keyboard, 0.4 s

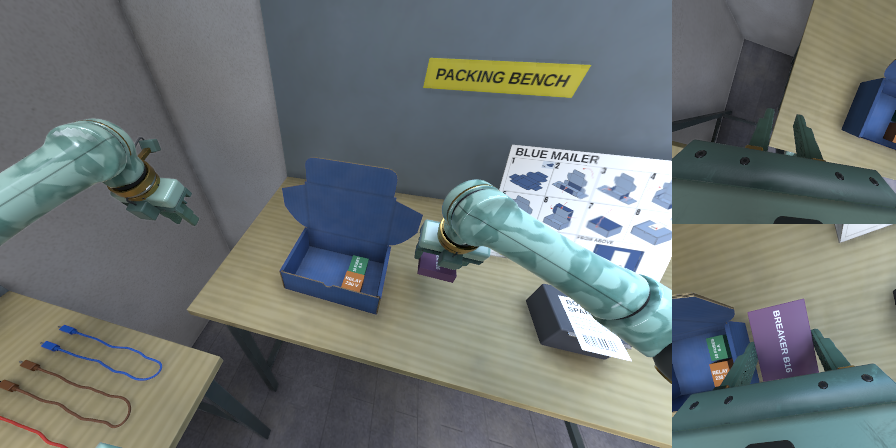R 220 413 337, 11 92 37, 95 1 -31, 72. L -331 355 401, 6 94 35, 99 0 -17, 29. Base. Head 9 43. Camera 1406, 0 68 73, 100 0 0

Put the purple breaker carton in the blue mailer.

R> a89 f3 w16 x1
